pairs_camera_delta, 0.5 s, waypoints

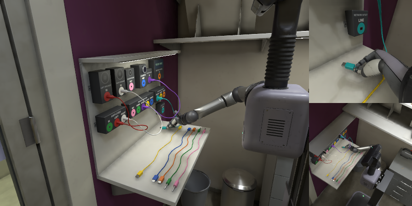R 87 157 1210, -72 65 24, 5 -29 95, 0, tips 13 32 105, 13 47 106, 5 36 58, -8 34 51. Base. Camera 534, -4 -95 -30

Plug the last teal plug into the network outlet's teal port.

position x=-1 y=-11 z=-3 rotation rx=+0.0 ry=-0.1 rz=+0.0 grip=+1 thumb thumb_x=+1 thumb_y=+9 thumb_z=-2 index index_x=+2 index_y=-9 index_z=-2 middle middle_x=+0 middle_y=+1 middle_z=-1 ring ring_x=+0 ring_y=+1 ring_z=-2
